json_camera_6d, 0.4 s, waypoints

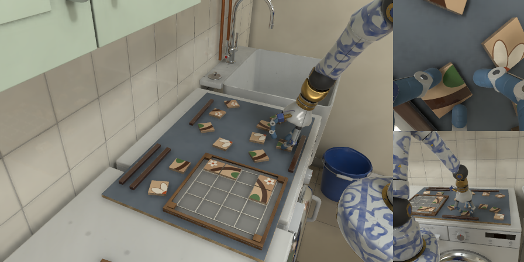R 285 27 1081, -29 72 63, -6 -67 74, 42, tips 0 -29 147, 23 13 147, -27 17 147. Base. Camera 651, 2 -83 -55
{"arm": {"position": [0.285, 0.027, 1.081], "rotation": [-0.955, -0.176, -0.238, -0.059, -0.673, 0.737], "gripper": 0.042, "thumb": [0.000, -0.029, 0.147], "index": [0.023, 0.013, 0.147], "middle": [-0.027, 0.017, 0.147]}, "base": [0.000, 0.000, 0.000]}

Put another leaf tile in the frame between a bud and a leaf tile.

{"arm": {"position": [0.285, 0.023, 1.081], "rotation": [-0.955, -0.176, -0.239, -0.060, -0.675, 0.735], "gripper": 0.023, "thumb": [0.000, -0.022, 0.145], "index": [0.017, 0.010, 0.144], "middle": [-0.019, 0.011, 0.144]}, "base": [0.000, 0.000, 0.000]}
